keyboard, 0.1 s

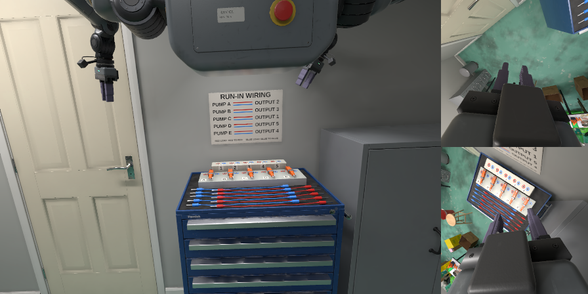R 401 -28 1122, -43 89 18, 73 23 64, 54. L -472 -5 951, -12 99 10, 74 16 -66, 27. Base. Camera 463, -1 23 97, 100 5 0

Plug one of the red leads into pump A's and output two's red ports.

R> a8 f26 w3 i7 q5 j2 x33 L> d1 f19 s2 i1 e7 j1 x6
